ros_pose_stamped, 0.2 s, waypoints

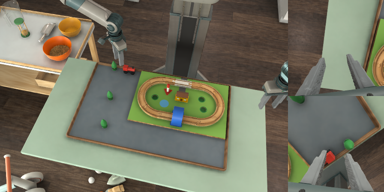R 277 -335 110, 1 1 -100, -72 -69 -1, 46. L 443 419 168, 0 0 -100, 29 -96 0, 52. Base. Camera 1173 9 1203, -53 -12 -84, -22 98 -1
right_pose: {position: {x: 0.2770, y: -0.3355, z: 0.1099}, orientation: {x: -0.921, y: 0.391, z: -0.001, w: 0.005}}
right_gripper: {position: 0.0455}
left_pose: {position: {x: 0.4430, y: 0.4191, z: 0.1682}, orientation: {x: 0.989, y: 0.147, z: 0.000, w: 0.001}}
left_gripper: {position: 0.0521}
base: {forward: 0.0000, left: 0.0000, turn_left: 0.000}

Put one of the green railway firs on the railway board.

right_pose: {position: {x: 0.2646, y: -0.3733, z: 0.1023}, orientation: {x: -0.920, y: 0.391, z: -0.001, w: 0.002}}
left_pose: {position: {x: 0.4433, y: 0.4194, z: 0.1678}, orientation: {x: 0.989, y: 0.147, z: 0.000, w: 0.001}}
